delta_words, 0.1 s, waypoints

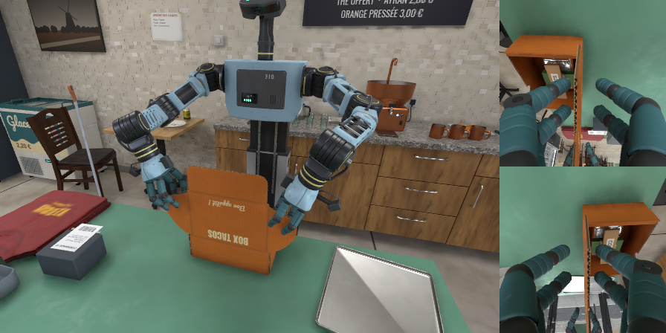R -201 379 607, 42 90 -9, 30 -4 95, 28, tips 18 -22 131, 19 22 131, -19 22 131, -19 -22 131. L 82 380 520, -39 91 17, -29 5 -96, 27, tips 19 22 131, 19 -21 131, -19 -22 131, -19 22 131. Base. Camera 1364, 1 41 91, 100 -2 0

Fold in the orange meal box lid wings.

R right 1 down 1 tipaway 0 close 10t500505500i500495500m500495500r500505500 L left 1 down 2 away 1 tipnear 1 close 9t500495500i500504500m500505500r500495500 B500500500
